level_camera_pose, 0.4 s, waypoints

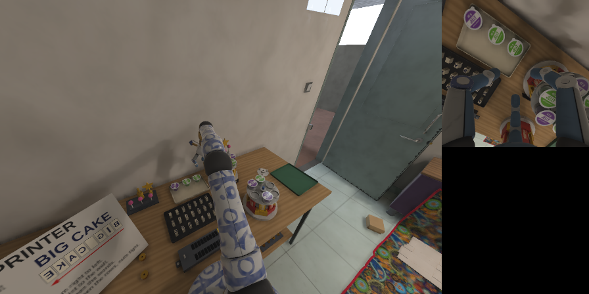R -114 583 708, -15 99 7, 83 8 55, 59, tips 0 -38 147, 33 19 146, -32 19 146. Base. Camera 769, 0 55 84, 100 0 0
R472646427485599507583508555059t500500500i500500500m500500500 B500500500

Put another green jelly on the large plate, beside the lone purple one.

R459664433482598509564504577060m501500500
